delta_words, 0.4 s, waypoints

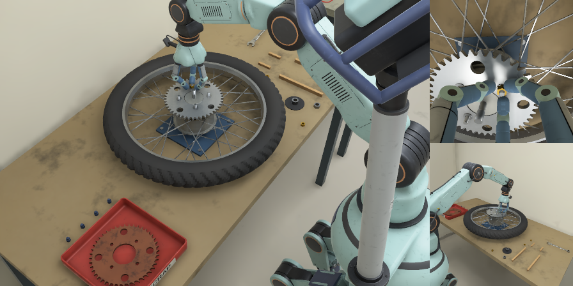R -76 940 1062, 1 100 -9, 93 2 36, 17, tips 0 -17 146, 14 4 145, -13 11 147. Base. Camera 1083, -1 75 66, 100 1 0

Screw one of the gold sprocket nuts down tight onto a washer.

R right 25 up 38 near 3 ccw 12 tipleft 1 open 3t500500500i502503501m500500500 B500500500
